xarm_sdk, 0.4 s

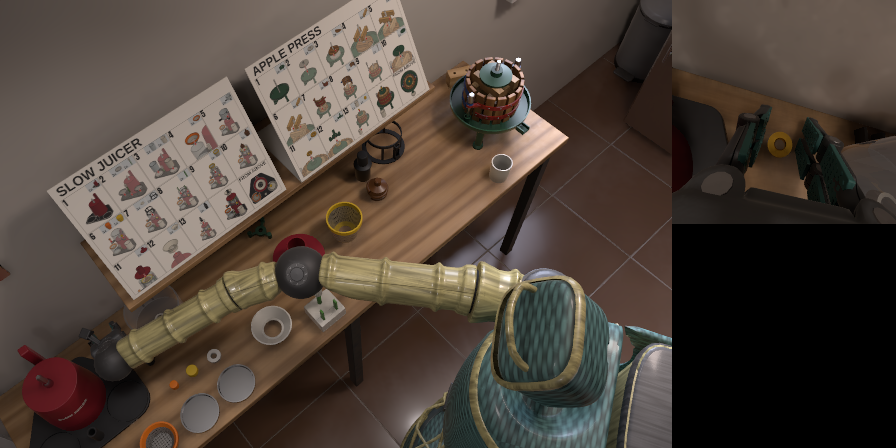R 1072 108 790, 60 -33 -73, -48 -88 0, 44. Base. Camera 235 382 2323, 22 -45 -87, -93 -36 -5
arm.set_servo_cartesian([1071.9, 108.4, 790.2, 179.6, -43.0, -28.3])
arm.set_gripper_position(331)
base.move(0.0, 0.0, 0.0)

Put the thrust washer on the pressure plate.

arm.set_servo_cartesian([1072.2, 108.3, 788.9, 179.7, -42.9, -28.3])
arm.set_gripper_position(118)
